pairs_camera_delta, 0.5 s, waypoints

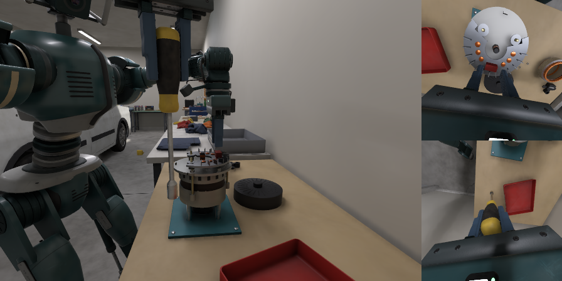R -56 -90 268, 0 98 21, 89 -10 45, 29. L 18 0 567, 0 98 20, -14 -20 97, 38. Base. Camera 327, 0 -98 -19

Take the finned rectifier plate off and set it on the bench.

R: position x=+0 y=+0 z=+0 grip=-29 | L: position x=+1 y=+30 z=+5 rotation rx=-0.2 ry=+2.0 rz=+0.2 | base forward=+0 left=+0 turn_left=+0.0
